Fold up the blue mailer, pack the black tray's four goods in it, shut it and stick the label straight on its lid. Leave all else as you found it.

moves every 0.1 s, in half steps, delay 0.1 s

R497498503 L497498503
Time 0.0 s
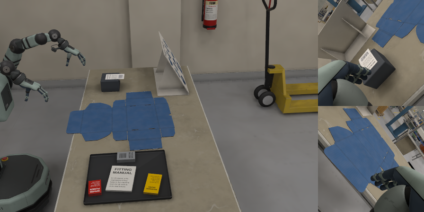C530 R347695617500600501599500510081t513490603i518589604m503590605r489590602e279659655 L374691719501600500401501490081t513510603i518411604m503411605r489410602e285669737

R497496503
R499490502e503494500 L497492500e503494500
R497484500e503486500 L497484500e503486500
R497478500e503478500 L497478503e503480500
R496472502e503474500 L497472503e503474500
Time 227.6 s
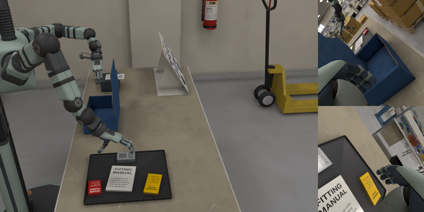C530 R456707524502600494600498502081t513474594i518604594m503605596r489605593e400598539 L411702684503599486477514596040t513487604i518434605m504435605r489434603e347648742

Re501504496
hold
hold
hold
hold
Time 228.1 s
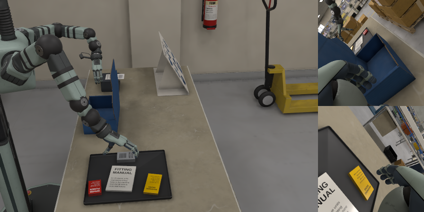C530 R459707521502600493600497494081t513474594i518604594m503605596r489605593e400599539 L411702684503599486477514596040t513487604i518434605m504435605r489434603e347647743

R497498503 L499500502
R496498502
L497498503
hold
hold
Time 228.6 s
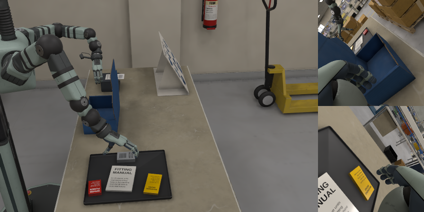C530 R459707521502600493600497494081t513474594i518604594m503605596r489605593e400599539 L411702685503599486478514596040t513487604i518434605m504435605r489434603e347647742

R495528503500502500500
R491558505
R489568504
R491566505500502500500
R492560504
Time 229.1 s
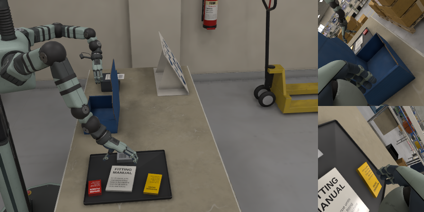C530 R457717522502600493600498493081t513474594i518604594m503605596r489605593e404606537 L411702685503599486477514596040t513487604i518434605m504435605r489434603e347647742

R493552502
R496548502
R497546503
R497528503
R499506502
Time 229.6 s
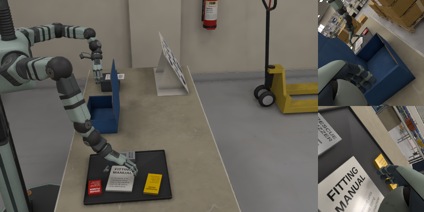C530 R457732522502600492600498492081t513474594i518604594m503605596r489605593e408619535 L411702685503599486477514596040t513487604i518434605m504435605r489434603e347647742

hold
hold
hold
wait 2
R499496502
hold
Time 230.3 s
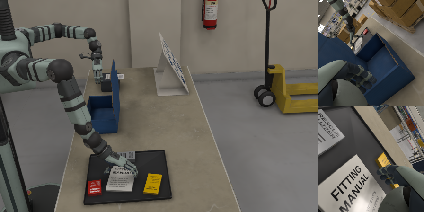C530 R457733522502600492600498492081t513474594i518604594m503605596r489605593e408620535 L411702685503599486477514596040t513487604i518434605m504435605r489434603e347647742

hold
hold
R497500500
R497504500
R499506502
R499508502
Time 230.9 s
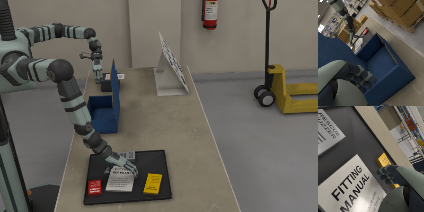C530 R457734522502600492600498492081t513474594i518604594m503605596r489605593e408620535 L411702685503599486477514596040t513487604i518434605m504435605r489434603e347647742

R497508500
R497506500
R497506500
R499506502
R499506502
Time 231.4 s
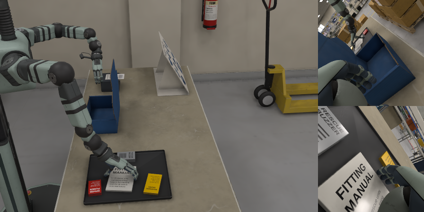C530 R457736522502600492600498492081t513474594i518604594m503605596r489605593e409623535 L411702685503599486477514596040t513487604i518434605m504435605r489434603e347647742

hold
R497498500t500501501
hold
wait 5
Rt500504503i500496503m500496503r500497503
Rt500505504i500495504m500495504r500495503
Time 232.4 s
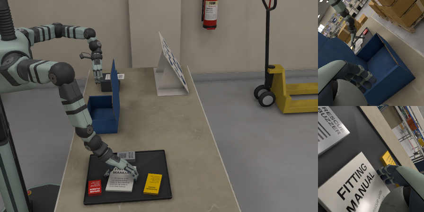C530 R457737522501600492600498492081t512474594i518604594m503605596r489605593e409623535 L411702685503599486477514596040t513487604i518434605m504435605r489434603e347647742

Ri500495504m500495504r500495504
Ri500494504m500494504r500495503
Ri500498501m500493504r500495503
R497504500t501504502m500492504r500495503
Rt501505503m501492504r500495503
